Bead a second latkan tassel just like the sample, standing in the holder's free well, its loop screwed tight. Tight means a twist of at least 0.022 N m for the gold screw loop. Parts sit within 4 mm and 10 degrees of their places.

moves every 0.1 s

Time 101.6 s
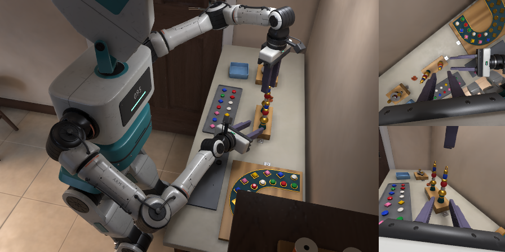C544 R564728485566531569573500431046e476708377 L571691494500600500434500424036e529649551

R480484480 L494489499
R487489487 L498497500
R494495494
hold
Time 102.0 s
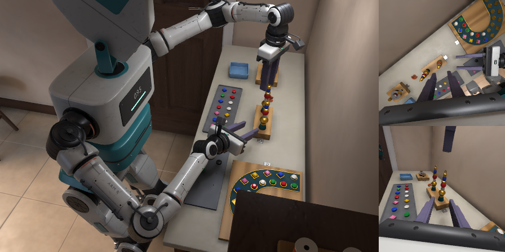C544 R557723478565531569573500431046e472706369 L569688494500600500435500424036e528647551

R500500500
hold
hold
hold
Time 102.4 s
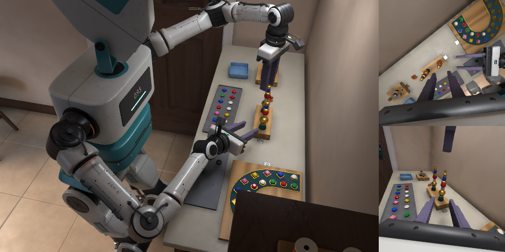C544 R557723478565531569573500431046e472706369 L569688494500600500435500424036e528647551

hold
hold
hold
hold
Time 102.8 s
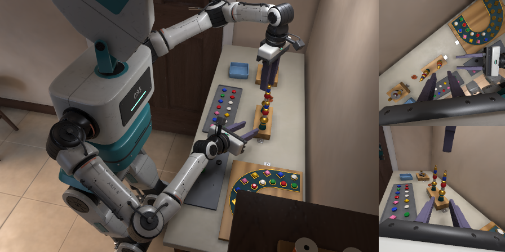C544 R557723478565531569573500431046e472706369 L570688494500600500435500424036e528647551

done
